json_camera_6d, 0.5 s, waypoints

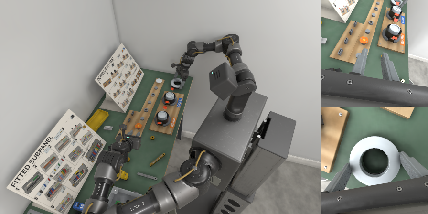R 130 -184 1505, -28 71 65, -32 -70 64, 102. L -132 137 1037, 18 -25 95, 98 14 -15, 30. Base. Camera 1024, -2 -66 -75
{"right": {"position": [0.130, -0.184, 1.505], "rotation": [-0.906, 0.026, -0.423, -0.317, -0.704, 0.636], "gripper": 0.102}, "left": {"position": [-0.132, 0.137, 1.037], "rotation": [0.094, -0.957, -0.274, 0.979, 0.139, -0.149], "gripper": 0.030}, "base": [0.000, 0.000, 0.000]}

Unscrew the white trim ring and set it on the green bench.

{"right": {"position": [0.130, -0.182, 1.507], "rotation": [-0.906, 0.027, -0.422, -0.318, -0.703, 0.636], "gripper": 0.110}, "left": {"position": [-0.132, 0.137, 1.037], "rotation": [0.086, -0.958, -0.273, 0.980, 0.130, -0.148], "gripper": 0.030}, "base": [0.000, 0.000, 0.001]}
